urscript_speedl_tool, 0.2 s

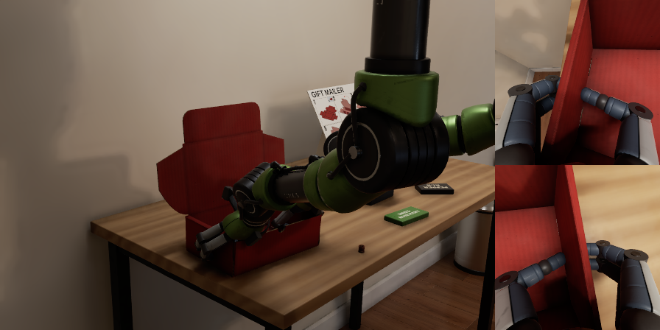R 111 482 1189, -16 85 50, 82 -17 55, 15, tips 0 -23 127, 12 9 128, -12 9 127. L -77 479 1035, -66 69 30, 64 31 70, 3, tips 0 12 124, 12 -10 130, -12 -7 131. Base. Camera 501, 0 27 96, 100 -1 0

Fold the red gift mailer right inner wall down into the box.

speedl(in_tool([-0.002, 0.003, 0.002, -0.08, 0.01, -0.01]), a=5) # right
rq_move(255) # right
set_thumb([0.000, 0.012, -0.007]) # right
set_index([0.000, -0.006, -0.004]) # right
set_middle([0.000, -0.016, -0.006]) # right
speedl(in_tool([0.000, 0.000, 0.000, 0.00, 0.00, 0.00]), a=5) # left
rq_move(255) # left
set_thumb([0.000, 0.000, 0.000]) # left
set_index([0.000, 0.000, 0.000]) # left
set_middle([0.000, 0.000, 0.000]) # left
set_base([0.000, 0.000, 0.00])
